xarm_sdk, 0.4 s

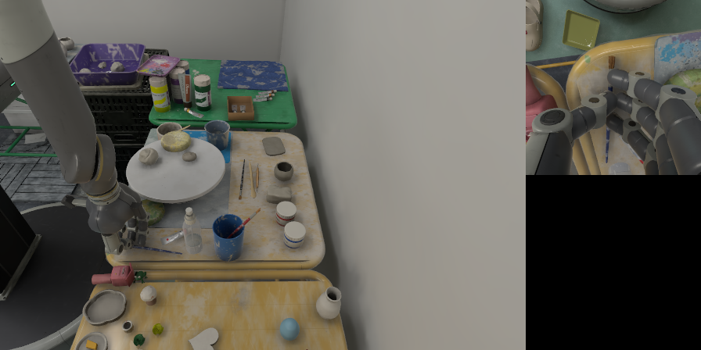R 417 -137 602, 1 8 -100, 17 98 9, 0, tips 0 -7 175, 30 2 175, 0 11 178, -30 2 175. Camera 685 -603 1254, 7 73 -68, 100 -4 6
arm.set_servo_cartesian([417.4, -136.8, 602.3, 175.1, 0.0, 170.1])
arm.set_gripper_position(0)
arm.move_thumb(0.0, -6.8, 174.5)
arm.move_index(30.3, 1.9, 175.4)
arm.move_middle(0.0, 10.6, 178.4)
arm.move_ring(-30.3, 1.5, 175.5)

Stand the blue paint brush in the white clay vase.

arm.set_servo_cartesian([417.1, -137.7, 617.6, 175.1, 0.0, 170.1])
arm.move_thumb(0.0, 11.5, 163.8)
arm.move_index(30.3, -3.3, 172.4)
arm.move_middle(0.0, -3.8, 172.2)
arm.move_ring(-30.3, -4.3, 172.5)
